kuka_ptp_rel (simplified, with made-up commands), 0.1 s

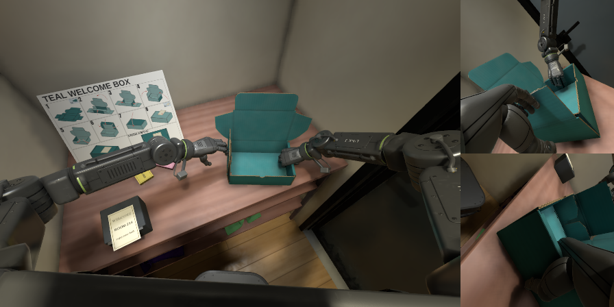R joints 75 33 -126 61 -24 30 57, 555 -199 836, 33 -5 -94, -15 98 -10, 2, tips 14 27 104, 18 43 104, 2 41 105, -10 40 101, -22 39 91. L joints 44 47 -72 100 79 -21 -25, 498 69 947, 19 -33 -92, -46 80 -38, 55, tips 12 -6 104, 18 -73 105, 3 -73 105, -11 -73 102, -23 -75 92. Torso joints 844. Base. Head 3 54. Camera 121 7 1505, 58 3 -81, 5 -100 0

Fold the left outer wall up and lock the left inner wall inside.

R: GRIP(0.1)
L: PTP_REL {A1 0.02, A2 -0.15, A3 0.02, A4 -0.16, A5 0.03, A6 -0.04, A7 -0.06}
L: GRIP(55.3)
